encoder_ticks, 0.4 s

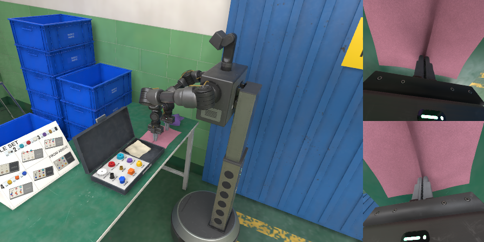R joints 68 17 -107 82 -64 -18 65, 478 -143 813, 0 0 -100, 100 0 0, 2. L joints 76 -3 -125 73 -54 -5 -101, 478 35 813, 0 0 -100, -100 1 0, 2. Torso joints 863. Base. Camera -281 1333 1845, 34 -80 -50, -90 -44 8
2823,2241,829,2985,1325,1847,2784,2,2909,2015,626,2884,1439,1994,898,2,863,0,0,2048

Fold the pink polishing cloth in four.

2823,2240,829,2979,1325,1851,2780,7,2906,2015,625,2876,1440,1998,896,7,863,0,0,2048
